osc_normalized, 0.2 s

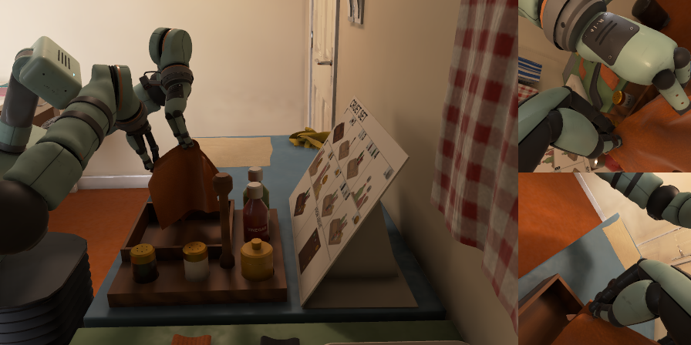R 470 -68 169, 20 0 -98, 0 100 0, 0, tips 11 38 104, 18 37 103, 2 45 107. L 549 -69 215, 25 0 -97, 0 100 0, 0, tips 14 -32 105, 16 -44 106, 4 -41 105. Base. Camera 693 -913 482, 0 93 -37, 100 -1 -2

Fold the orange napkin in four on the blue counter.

[-0.003, 0.002, -0.016, 0.000, -0.014, -0.002, 1.00, 0.000, 0.000, 0.000, 0.000, 0.000, 0.000, 0.000, 0.000, 0.000, -0.004, -0.001, -0.002, 0.005, -0.008, 0.000, 1.00, 0.000, 0.000, 0.000, 0.000, 0.000, 0.000, 0.000, 0.000, 0.000, 0.000, 0.000, 0.000]
